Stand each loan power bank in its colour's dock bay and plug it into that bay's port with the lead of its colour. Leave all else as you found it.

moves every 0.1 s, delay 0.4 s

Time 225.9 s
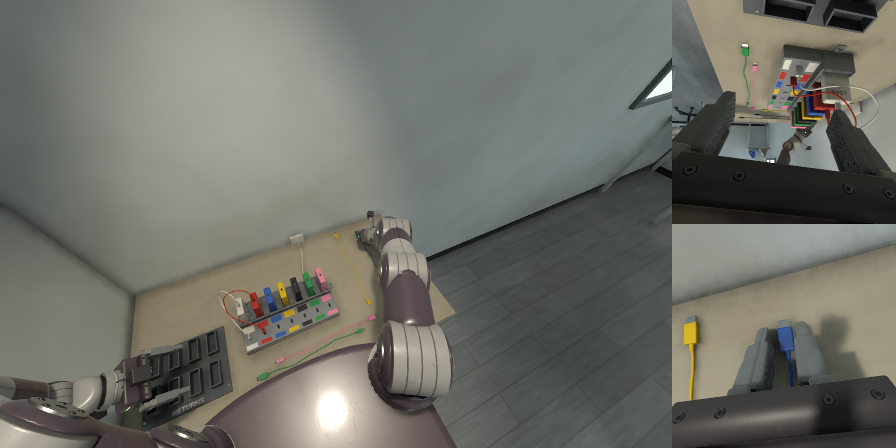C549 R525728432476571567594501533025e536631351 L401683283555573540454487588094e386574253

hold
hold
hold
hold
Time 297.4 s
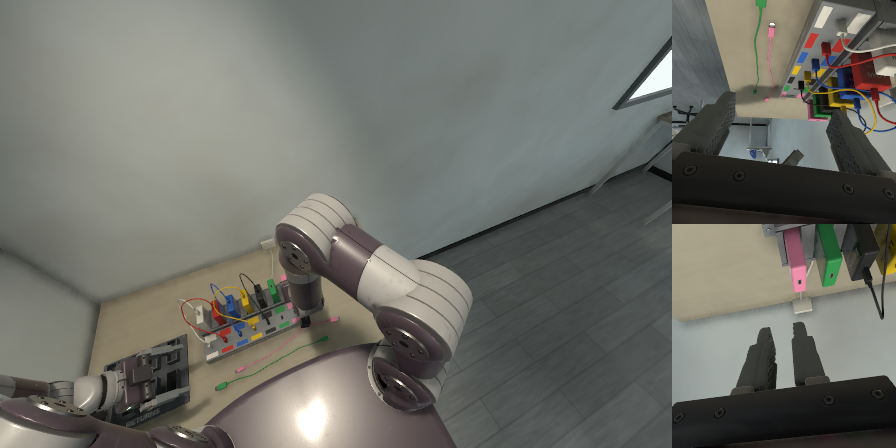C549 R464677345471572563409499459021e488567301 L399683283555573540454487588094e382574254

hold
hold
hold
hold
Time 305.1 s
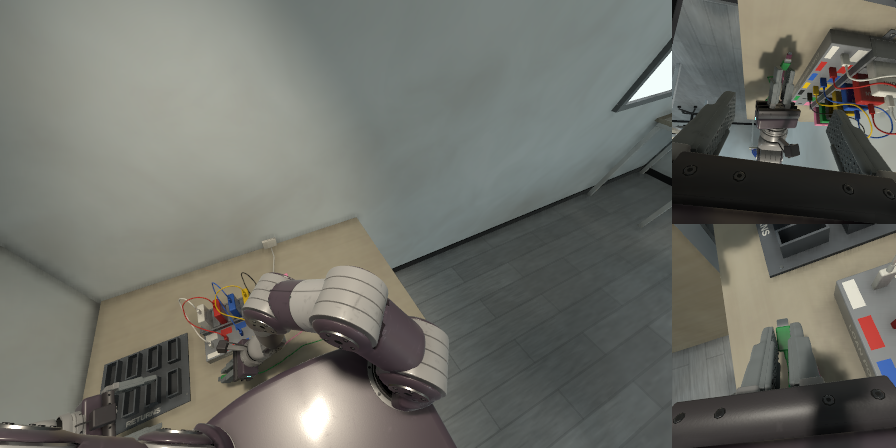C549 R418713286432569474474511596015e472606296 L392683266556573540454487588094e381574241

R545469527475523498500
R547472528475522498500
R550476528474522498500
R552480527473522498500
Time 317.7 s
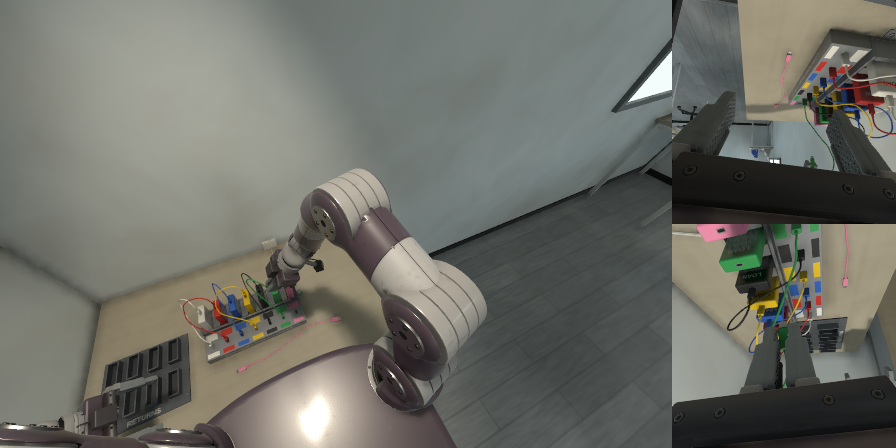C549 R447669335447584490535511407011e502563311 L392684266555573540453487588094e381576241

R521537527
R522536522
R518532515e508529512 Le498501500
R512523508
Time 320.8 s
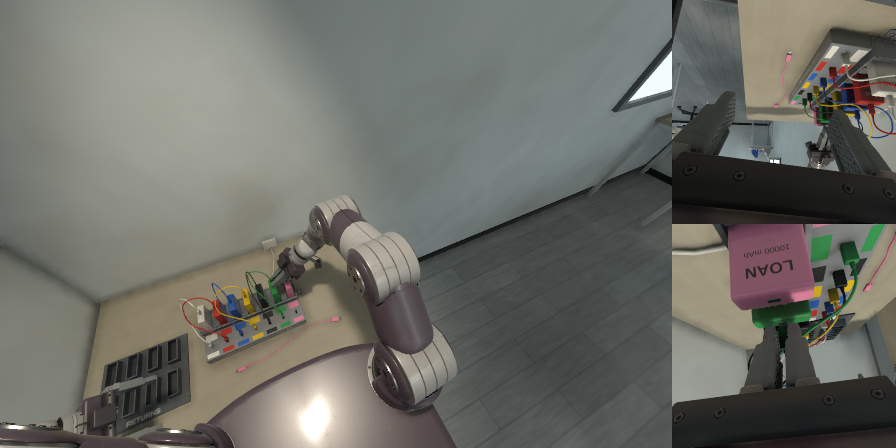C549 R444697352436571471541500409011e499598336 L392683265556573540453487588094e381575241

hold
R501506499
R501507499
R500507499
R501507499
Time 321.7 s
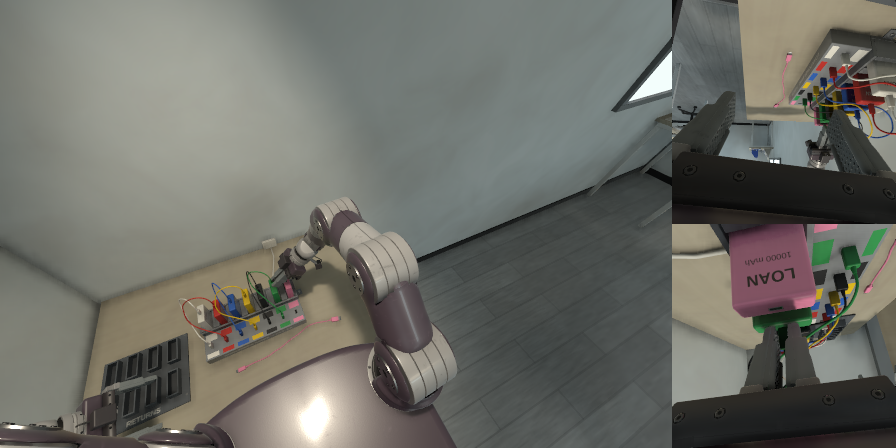C549 R444699352435570471541500409011e498599337 L392683266556573540454487588094e381575241

R500500499501501498515
R500499499
hold
hold
R503498499
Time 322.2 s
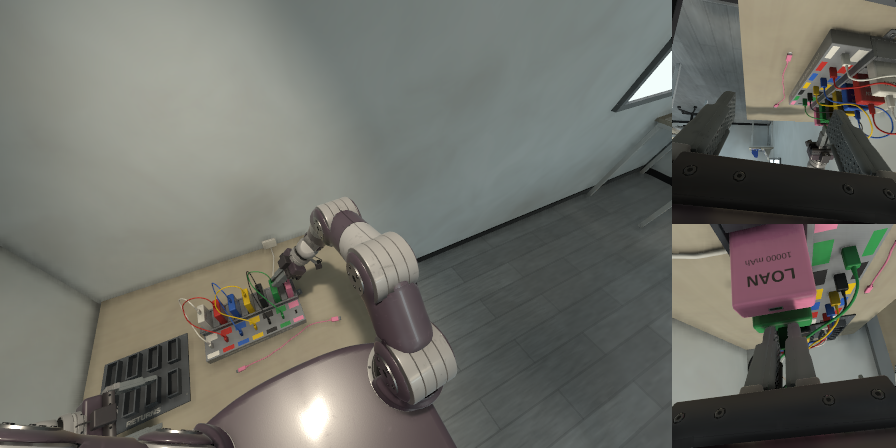C549 R444699352435571471541500409011e499599336 L392683266556573540453487588094e381575241

R505495501
R507490502
R511484503
R514480505
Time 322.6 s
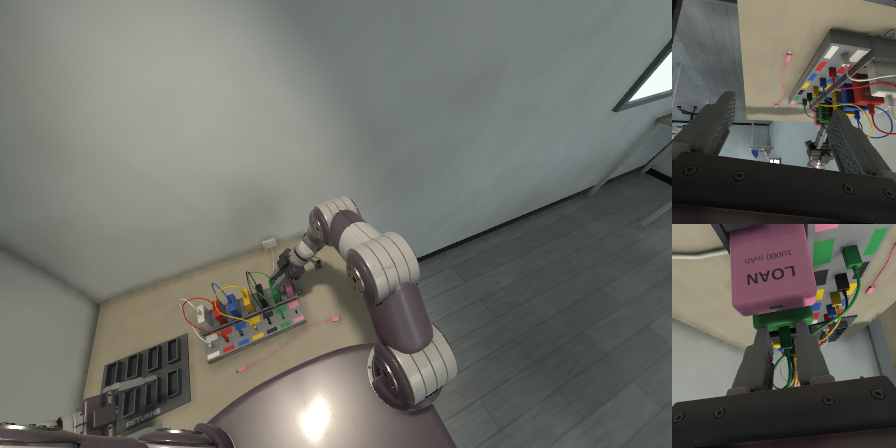C549 R444699352436572472540501409026e499598335 L392683265556573540454487588094e381575240

R513482505
R510487503
R506493501
hold
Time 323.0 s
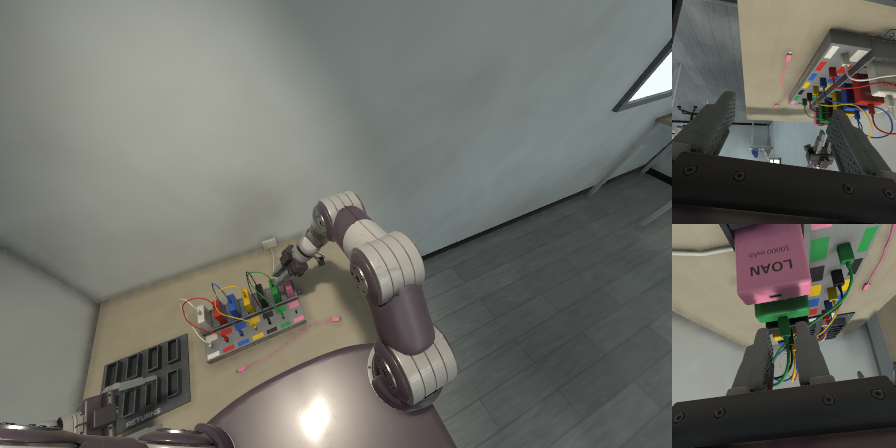C549 R447693353436572472540501408026e501595335 L392683265556573540453487588094e381575240

hold
hold
R501493500
R501485500
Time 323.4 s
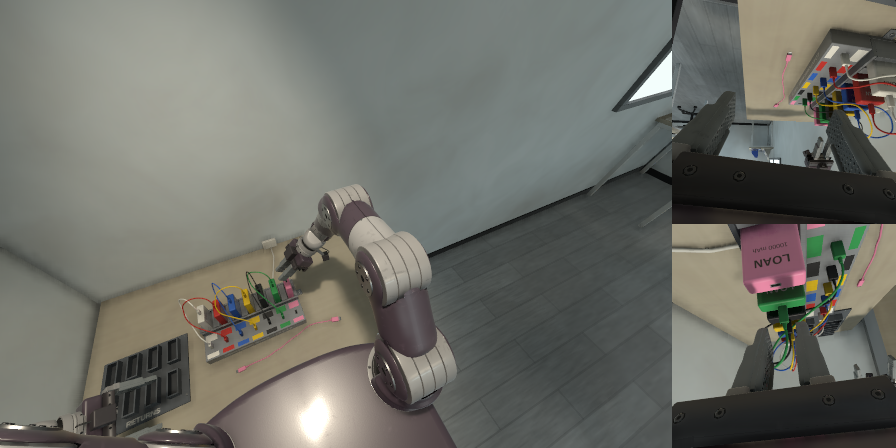C549 R450689354436572472540501409026e504590335 L392683265556573540453487588094e381575240

R501478499
R501475499
R501478498
R501483498
R501490499
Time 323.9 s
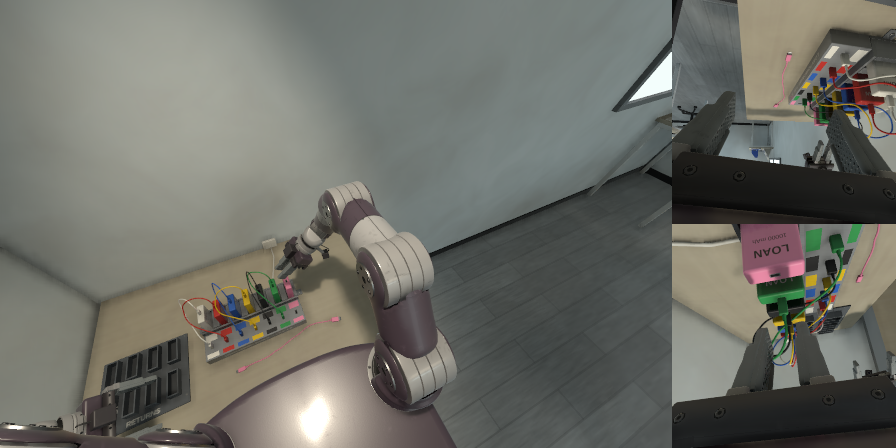C549 R450685354436572472540501408026e504588334 L392683265556573540454487588094e381575240

hold
hold
R501500500
hold
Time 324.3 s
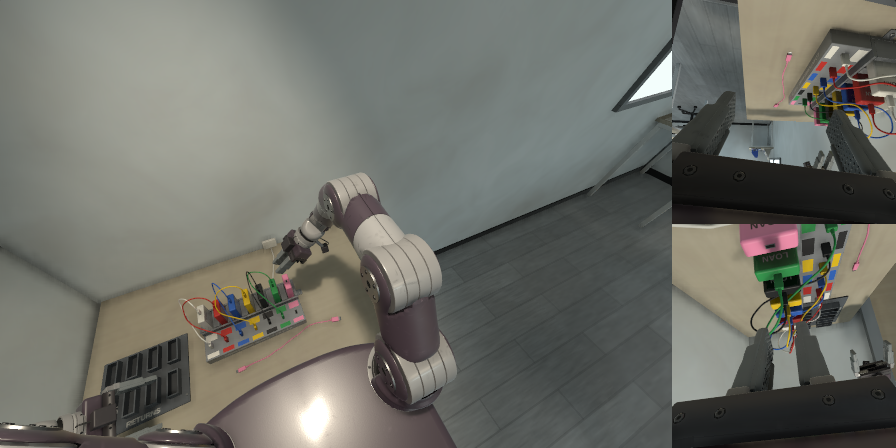C549 R450676354436572472540501408026e505580332 L392683265556573540453487588094e381575241

B506506500
B514514500
B518517500
B513512500
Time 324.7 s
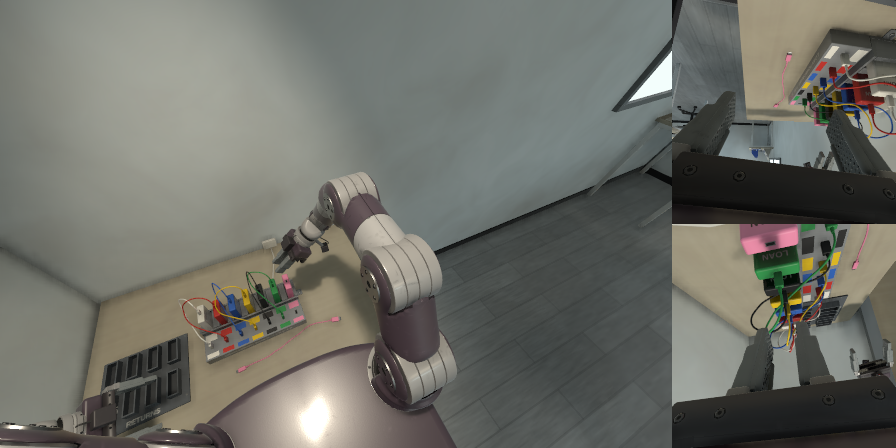C549 R450676354436572472540500409026e505580332 L392683265556573540453487588094e381575240

hold
hold
R509496496500500501500
R504498498
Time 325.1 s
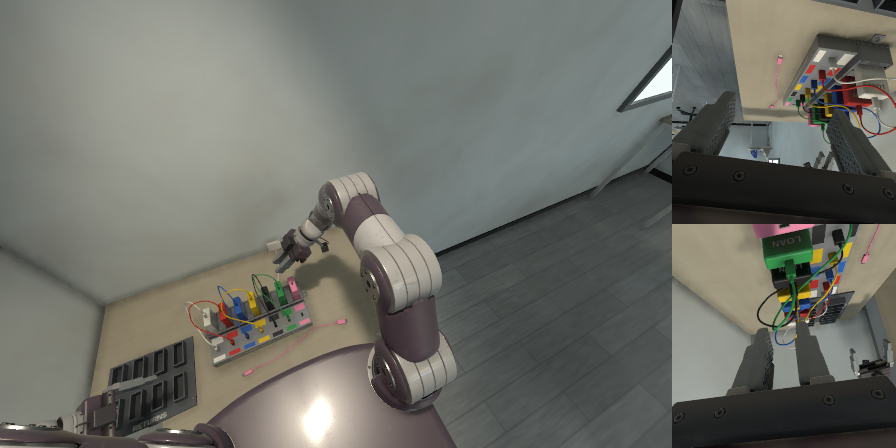C549 R450676354436572472540500409026e506580331 L392683265556573540453487588094e382575240

hold
hold
hold
hold
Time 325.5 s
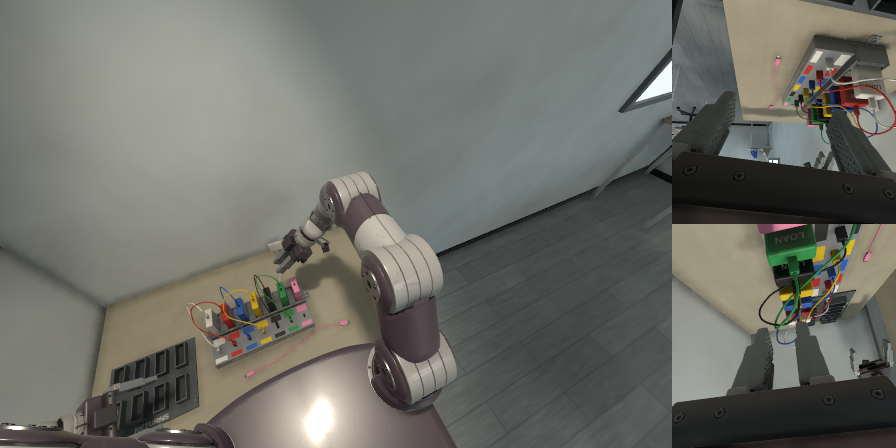C549 R450676354436571472540500409026e504580332 L392683265555573540454487588094e380575241

hold
hold
R507506496504503498520
R514514492508507494500
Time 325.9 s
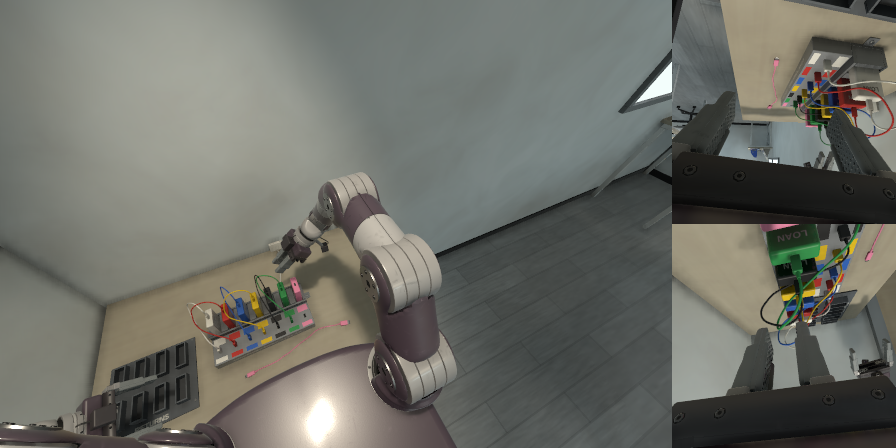C549 R450676354436572472541500409026e506580332 L392683265556573540454487588094e382575240

R525524486513511486500
R536533480517514478500
R545538476517514470500
R550539474515513463500
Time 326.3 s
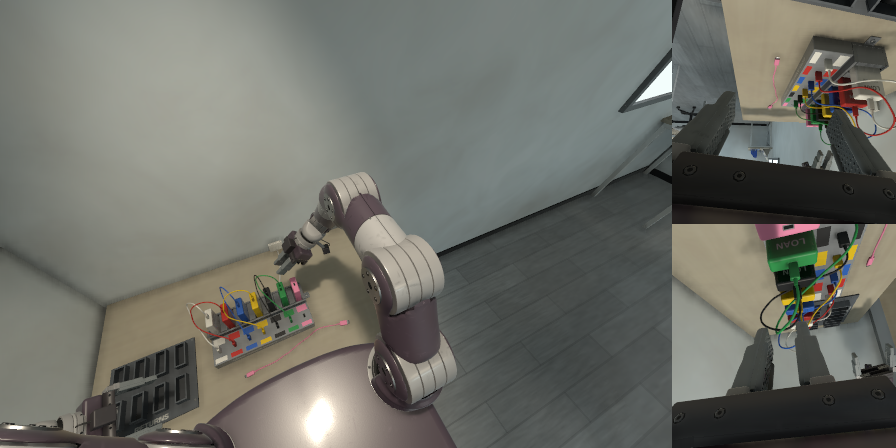C549 R452678353437574477538503407040e505579331 L392683265556573540453487588094e381575240

R548536476512510458500
R545531478509506456500
R541528479506504457500
R540525479503502457500e441543496
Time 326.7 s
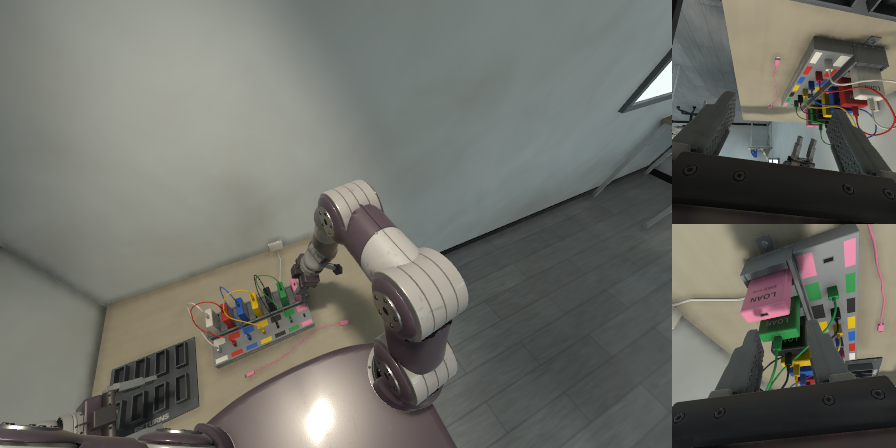C549 R468693345466594506522514404046e503575320 L392683266556573540454487588094e381575241

R537524479501502460500
R531524480500501466500
R521523485499501476500
R510519493499501488500
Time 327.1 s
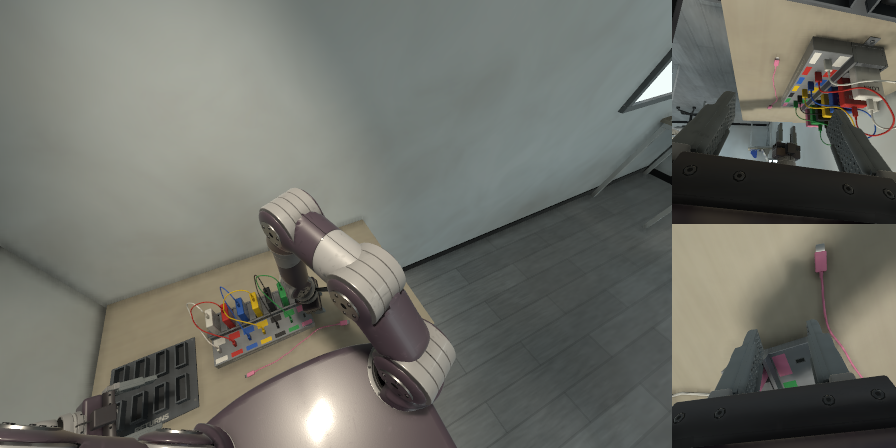C549 R487706335529594519523512403046e479580319 L392683265556573540453487588094e381575240

R504512498500500496500
R502505499
hold
hold
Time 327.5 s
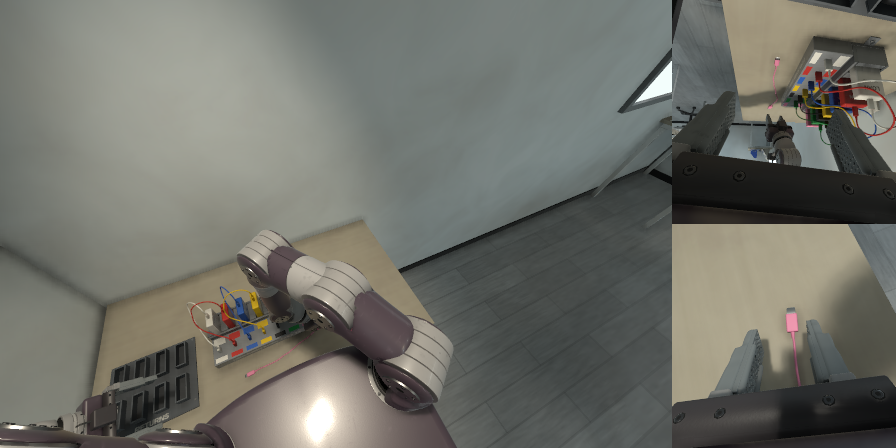C549 R498716329567572517524500403046e465603316 L392683266555573540453487588094e381575241

hold
hold
hold
R501500501
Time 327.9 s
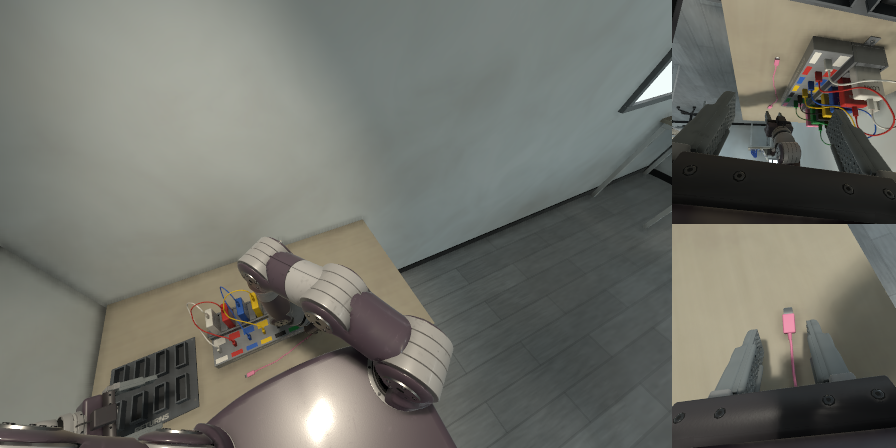C549 R498718328569571517524500403046e464608315 L392683266556573540454487588094e381575241

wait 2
R501500500500500500479
R505503500500502500500
R511508500500503500500
R516512500500505500500
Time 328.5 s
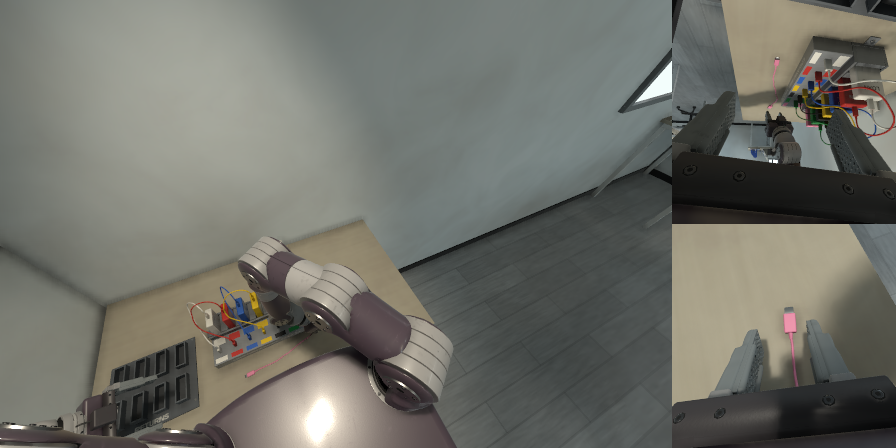C549 R498718329568571517524500403046e464608315 L392683266556573540453487588094e381575241

R518514500500505500500
R514514500500504500500
R508513500
R503510500500501501500
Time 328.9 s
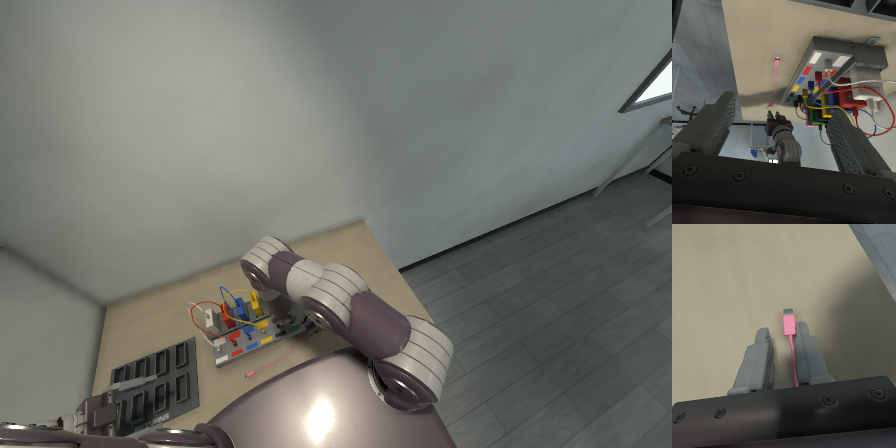C549 R500720329569571516522500402025e465610317 L392683266556573540453487588094e381575241

R501507500
R501504499
hold
R502502500500500500476
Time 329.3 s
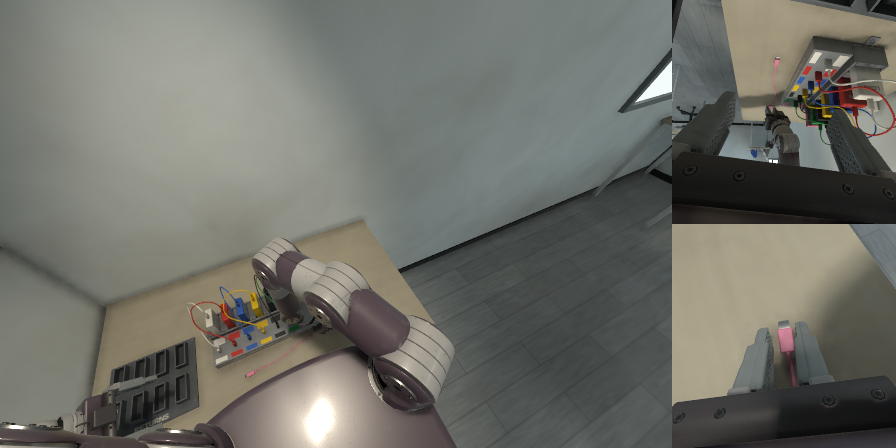C549 R506726329570570511516500401025e467616320 L392683265556573540453487588094e381575240

hold
hold
hold
hold
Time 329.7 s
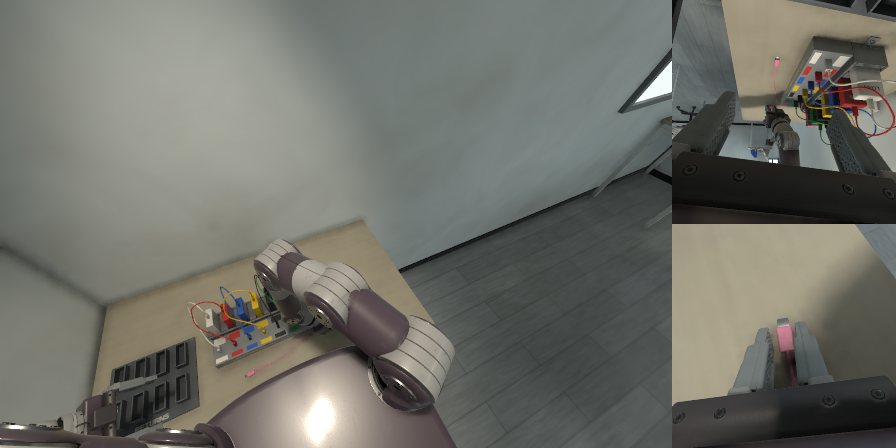C549 R506728329570570511516500401024e468618321 L392683266556573540453487588094e381575241

hold
R501496500
R502488501500500503500
R504477502500499508500
R506469503499499515500
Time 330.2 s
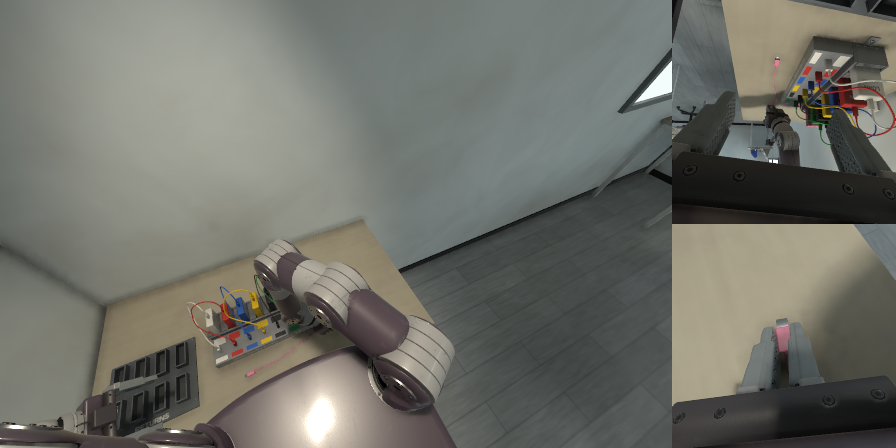C549 R506728330570570511516500401015e468618321 L392683266556573540454487588094e381575241

R509468505498498523500
R512469507498498529500
R512473505498498528500
R510478504499497523500
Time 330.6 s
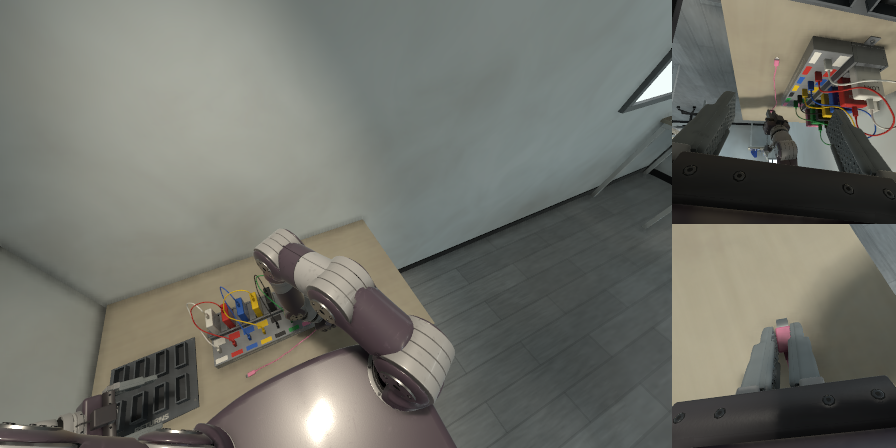C549 R507721330563577512517501401015e469610322 L392683265556573540454487588094e381575240

R507481504500496520500
R506482504500496518500
R507482503500496518500
R508482503501497516500
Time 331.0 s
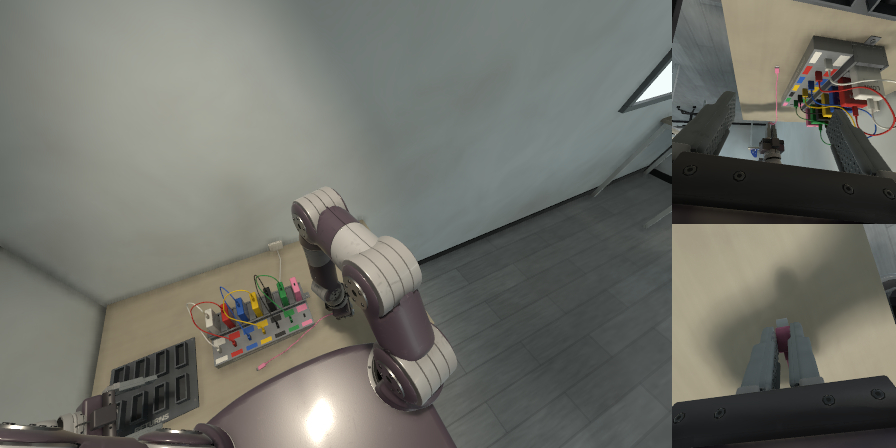C549 R510709332528596510518505402015e490586327 L392683265556573540454487588094e381575240

R509485502501497513500
R507486502501496512500e524498474
R506486504501496512500e519494489
R505486506501496512500e517494496
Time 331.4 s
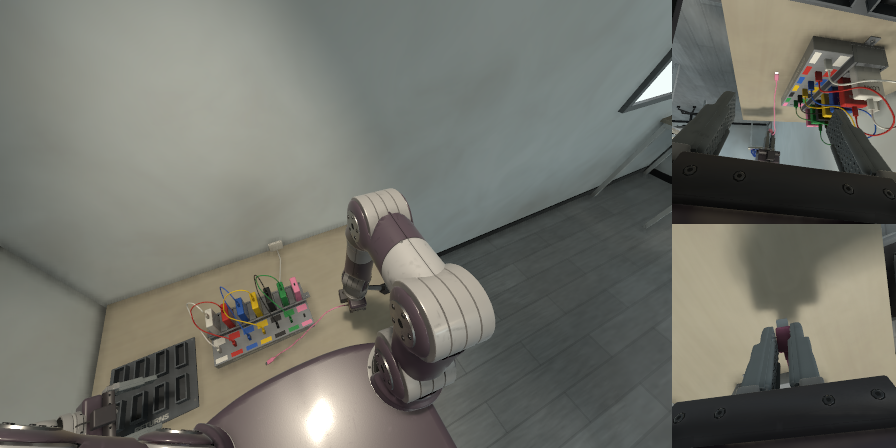C549 R513701334499599511521511403015e515576316 L392683265556573540454487588094e381575240

R506486506502496512500e516493500 Le501500500
R508484505502496513500e518493503 Le502500500
R515473507503492522500
R524460512504487531500
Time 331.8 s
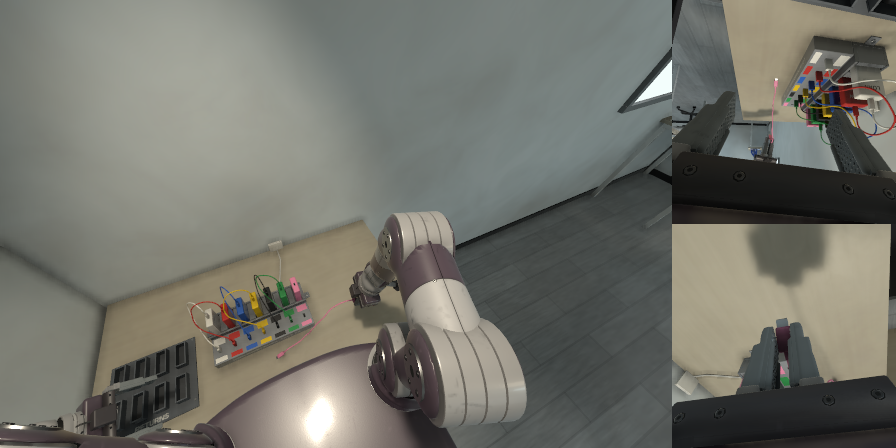C549 R515695336480597512523517404015e528575304 L392683266556573540454487588094e381575241

R533456515505484533500
R538458515504484532500
R536463513501485528500
R529469509498486523500
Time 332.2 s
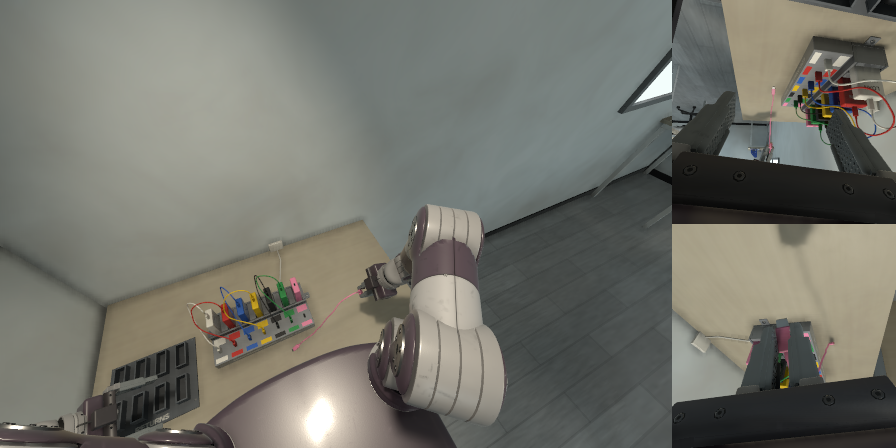C549 R520685339452587513526528408015e537572304 L392684266556573540453487588094e381576241

R510484501496489515500
R488502493495493507500
R468517487494497500500
R457526483494500495500
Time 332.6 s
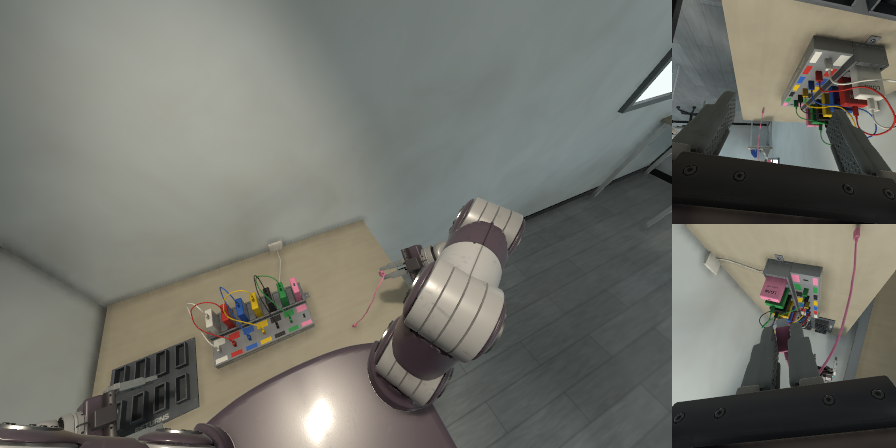C549 R535667346418557501530545416015e556577311 L391684265556573540454487588094e380576240

R453530482495500493500
R453531482494500493500
R454531483493500492500
R456531485493500491500
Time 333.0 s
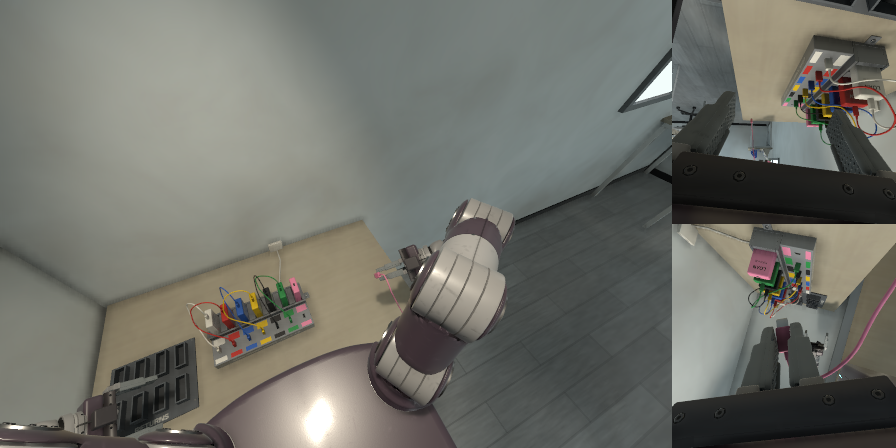C549 R527670342413549490533541415015e559583317 L391684265555573540454487588094e381576240

R457532488493501491500
R458532491493501490500
R459531492492500489500
R460531492492500490500e460514521 Le501500500
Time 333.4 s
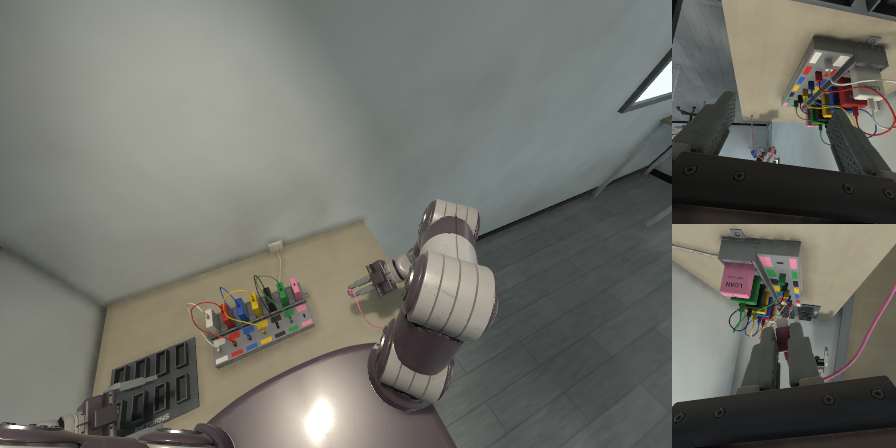C549 R507683335419557484538529412015e548586320 L392684266555573540454487588094e381576241

R462531495493501491500
R466530498494501492500
R474527503496501495500
R481523507499501497500
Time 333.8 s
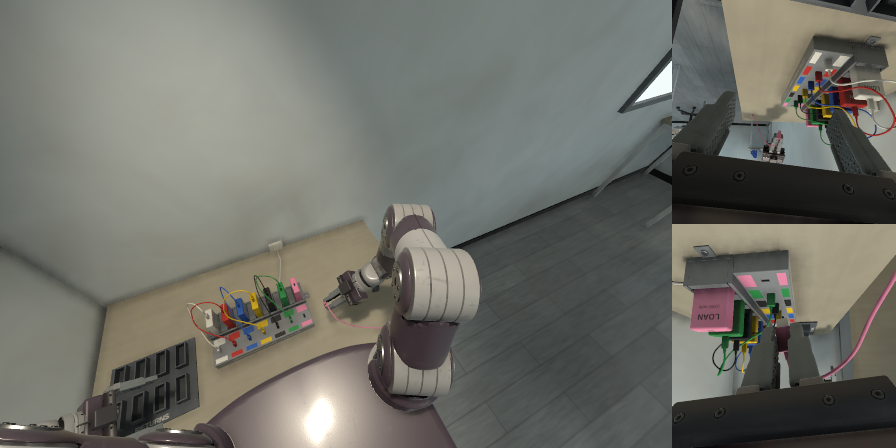C549 R488697331429566476541512410015e532592325 L392684266555573540453487588094e381576241

R488517508
R494511506
R498505504500500500500
hold
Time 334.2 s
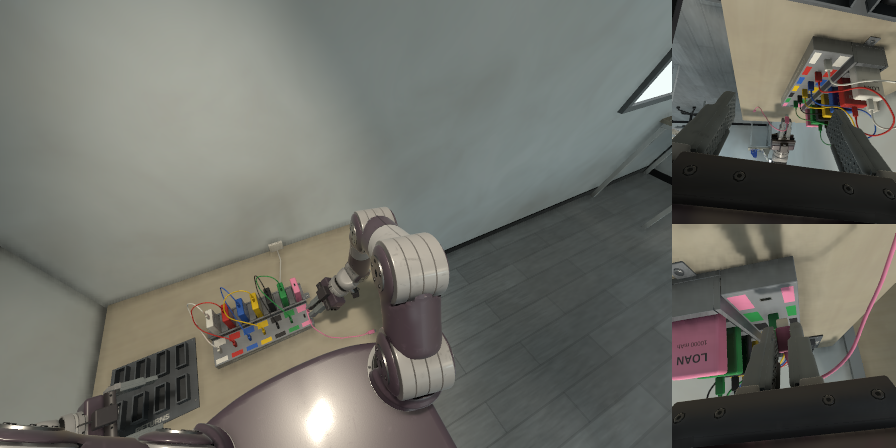C549 R475710331435570471541500409015e518601332 L392684265556573540453487588094e382576240

hold
R500502499
R500505499
R500505500
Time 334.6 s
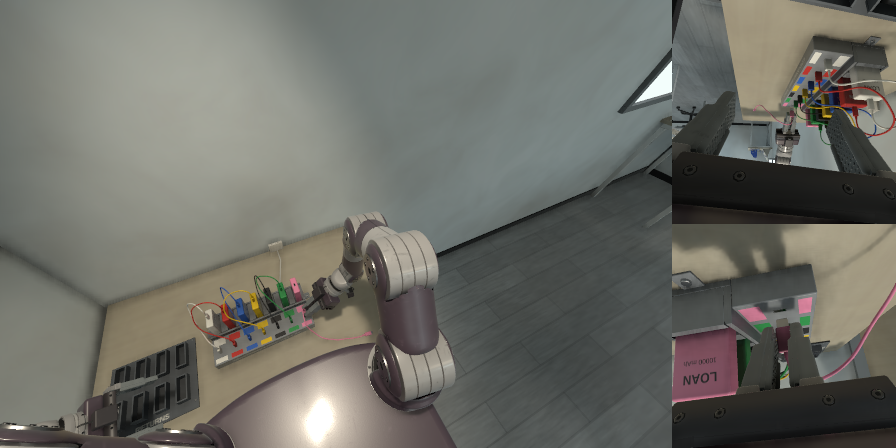C549 R472715333436571471541500409015e514607333 L392684265556573540453487588094e381576240

R501505501
R501505500
R501505499
R501505499
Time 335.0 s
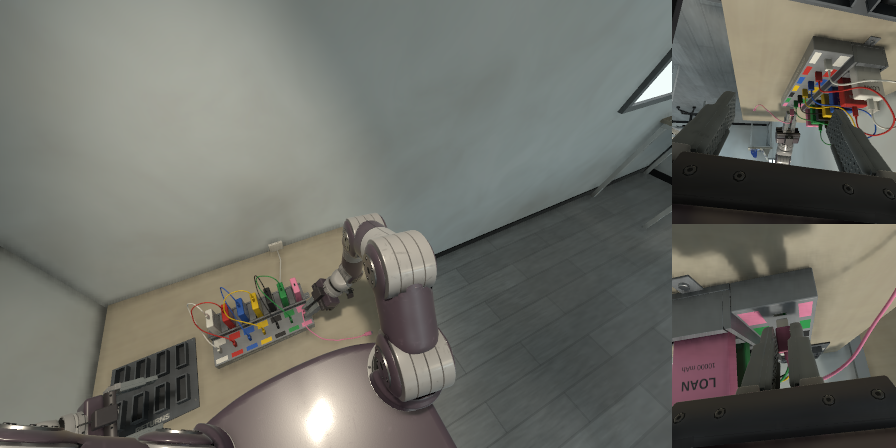C549 R472716333436571471541500409015e514608333 L392684266556573540453487588094e381576241

R501506499
hold
hold
R501508499
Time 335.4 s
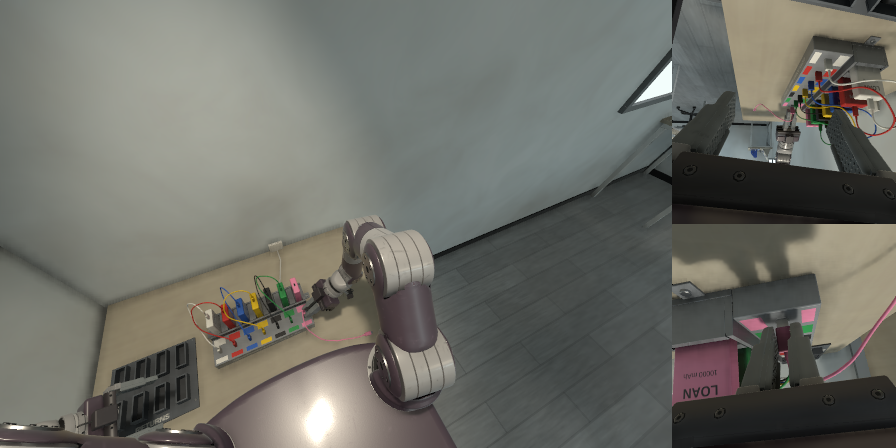C549 R471718334435570471541500409015e514610334 L392684266556573540453487588094e381576241

R501509499
hold
hold
hold
R501504498
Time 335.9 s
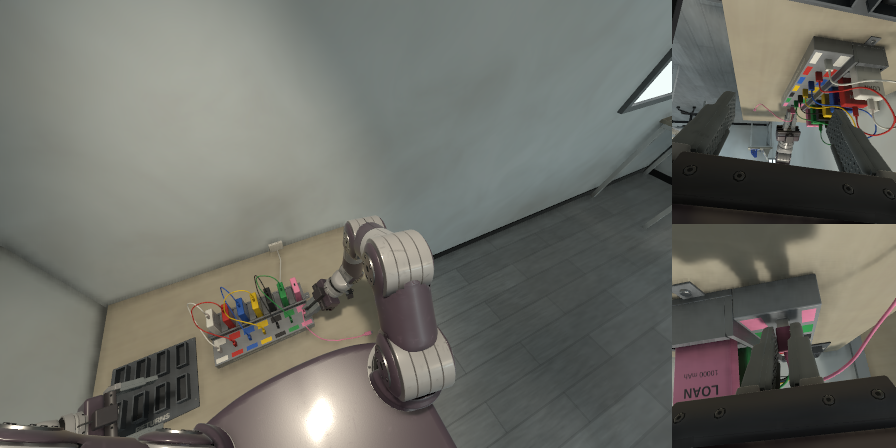C549 R471718334434569471541501409015e514611335 L392684266556573540453487588094e381576241

R501499498
R501495498
R501492499500500499500
R501493499
hold
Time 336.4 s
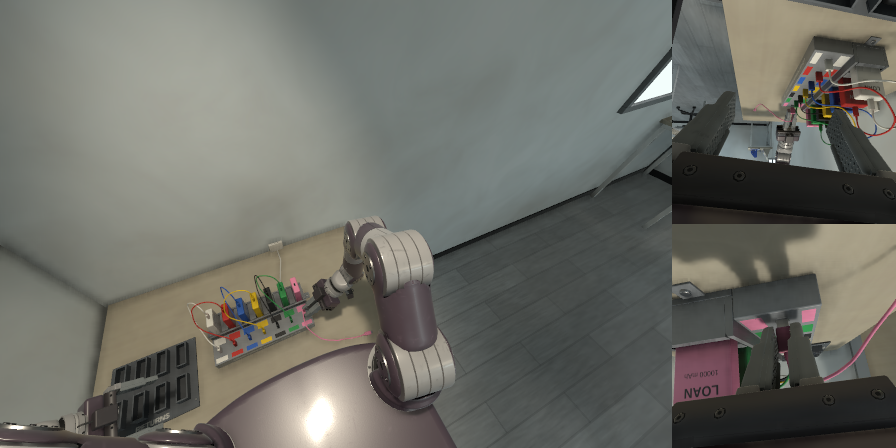C549 R471718334434570471541501409015e515611335 L392684266556573540453487588094e381576241

hold
hold
R500502500
R500505500
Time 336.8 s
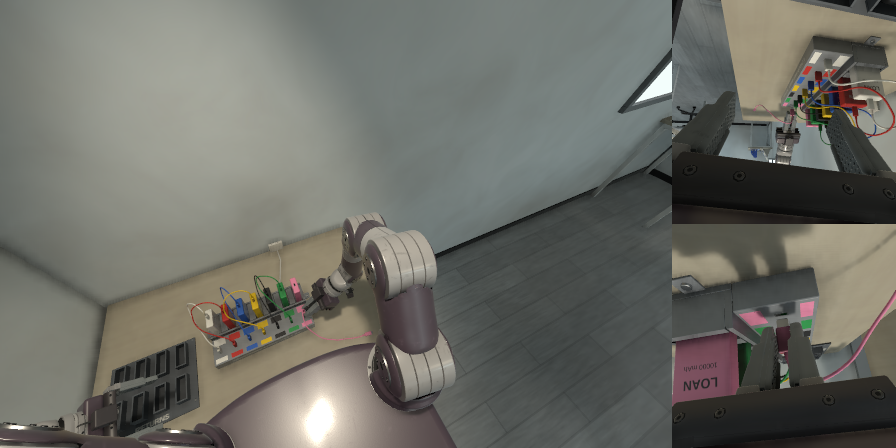C549 R472716333436571472541500409015e514607333 L392684265556573540454487588094e381576240

hold
R501501499
hold
hold
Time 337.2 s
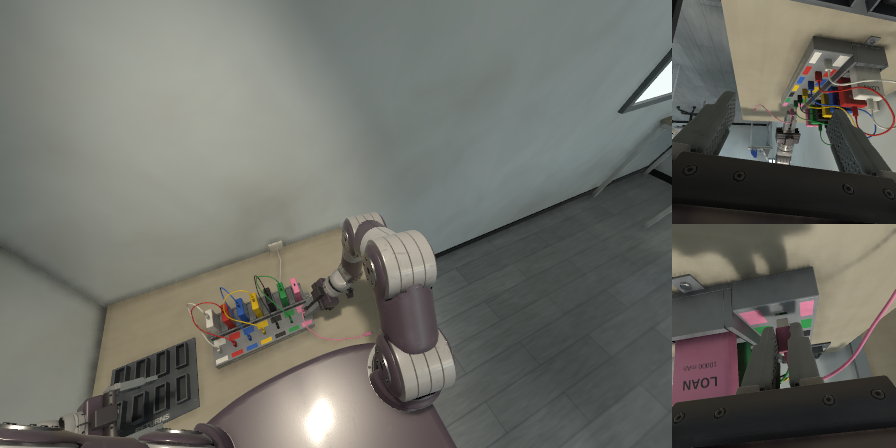C549 R471716333436571471541500409015e514608333 L392684265556573540453487588094e381576240

R499501499
R498503499
R499504499
R501503499
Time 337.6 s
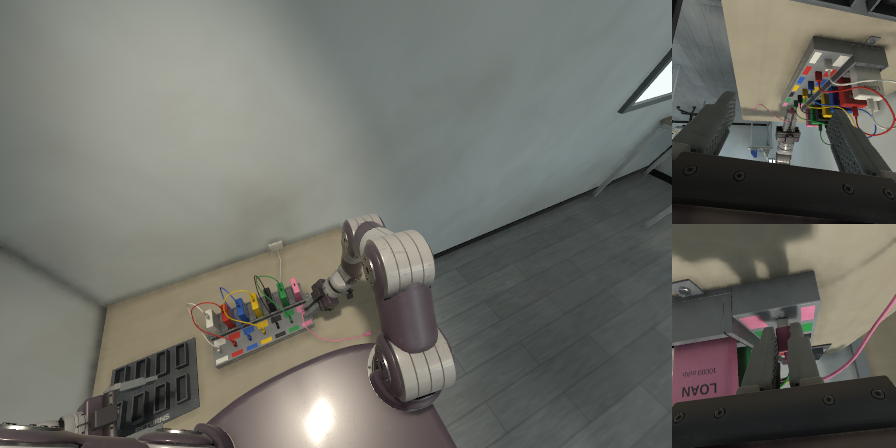C549 R471717333436571472541500409015e514609334 L392684265556573540453487588094e381576240

R501504499
R501505499
R501505499
hold
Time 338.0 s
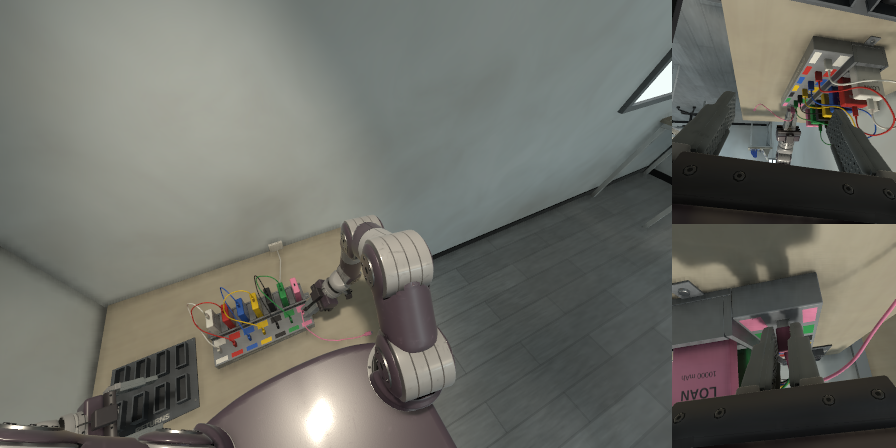C549 R470718333436571471541500409015e513610334 L392684266556573540453487588094e381576240

hold
R501506499
R501508499
R501510499
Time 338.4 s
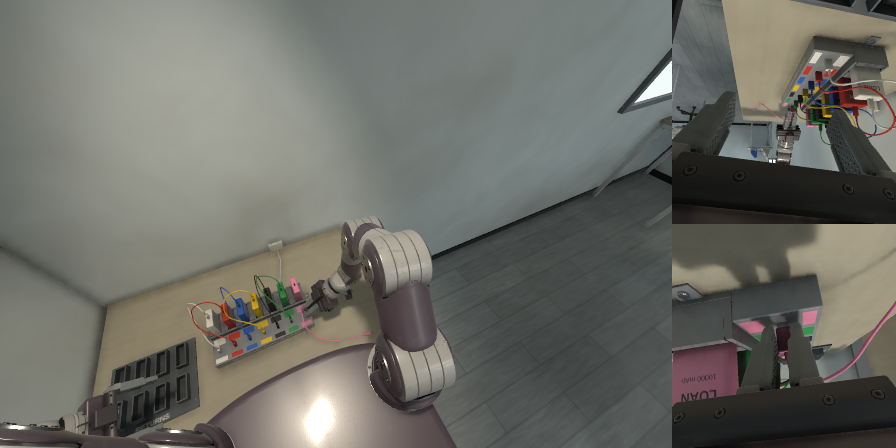C549 R471719334435570471541500409015e513611334 L392684266556573540453487588094e381576241

R501510499
hold
hold
R502504499
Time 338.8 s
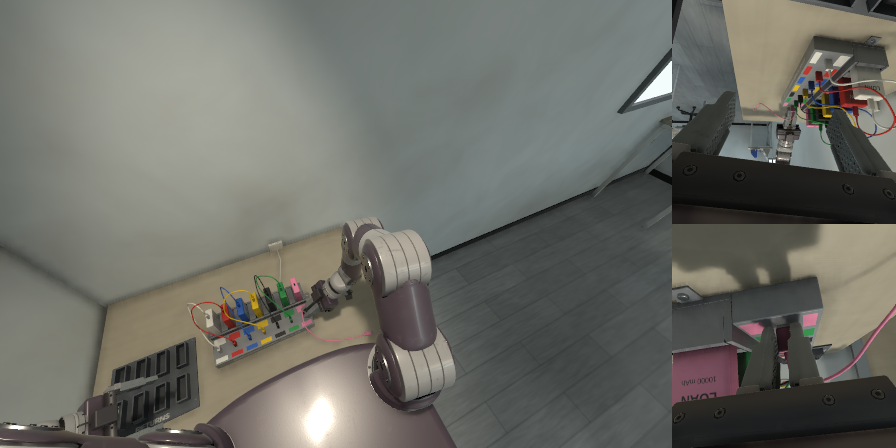C549 R471720334435570471541500409015e513612335 L392684266556573540453487588094e381576241

R502501499501500498515
R502500499
hold
hold
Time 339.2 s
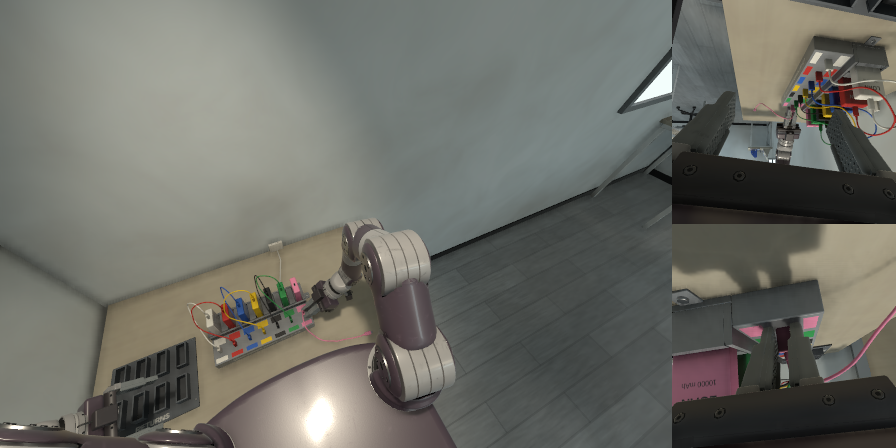C549 R471720334434570471541500409015e514613335 L392684266556573540453487588094e381576241

R502498499500500499500
R505494500
R509489501
R517483498501500498500
